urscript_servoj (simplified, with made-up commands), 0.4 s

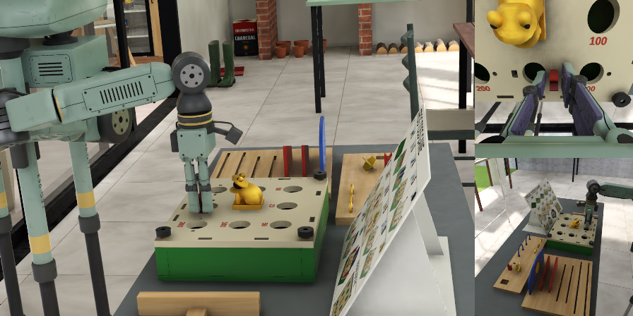R joints 105 102 -73 119 -71 98 18, 517 -272 105, 0 0 -100, 0 -100 0, 24. Torso joints 564. Base. Camera 876 -1640 611, -20 94 -29, 98 18 -7
servoj([1.8298, 1.7764, -1.2731, 2.0800, -1.2420, 1.7191, 0.3077])
rq_move(204)
set_torso([0.564])
set_base([0.000, 0.000, 0.0000])

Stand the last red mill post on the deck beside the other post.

servoj([1.8090, 1.8358, -1.1974, 2.0209, -1.1615, 1.7719, 0.3060])
rq_move(197)
